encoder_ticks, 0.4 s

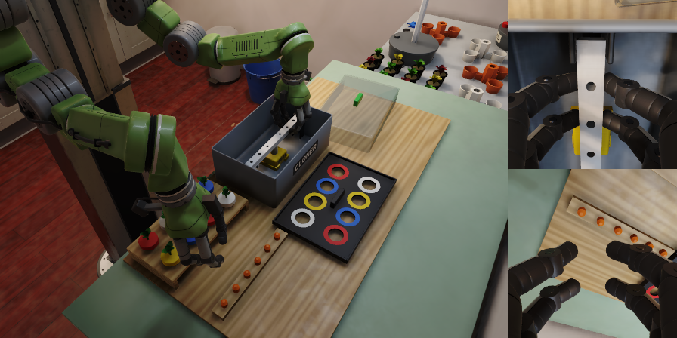R joints 6 -13 94 28 145 122 15, 561 -213 200, 18 10 -98, -49 87 0, 23, tips 18 -19 147, 18 20 147, -18 19 146, -18 -19 146. L joints 14 -30 72 64 130 134 -66, 428 286 88, 0 0 -100, 100 -2 0, 13, tips 19 13 145, 18 -16 145, -18 -15 146, -18 14 145. Torso joints 801. Base. Camera 857 -464 774, -43 56 -71, 82 58 -3
2111,1901,3117,2362,3697,3436,2213,23,18,-19,147,18,20,147,-18,19,146,-18,-19,146,2213,1701,2870,2777,3532,3574,1302,13,19,13,145,18,-16,145,-18,-15,146,-18,14,145,801,0,0,2048

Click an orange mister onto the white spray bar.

2083,1924,3030,2397,3718,3390,2263,24,18,-20,147,18,20,146,-18,20,146,-18,-20,146,2213,1691,2895,2760,3535,3571,1304,0,19,-16,128,18,26,118,-18,28,116,-18,-28,116,798,0,0,2048
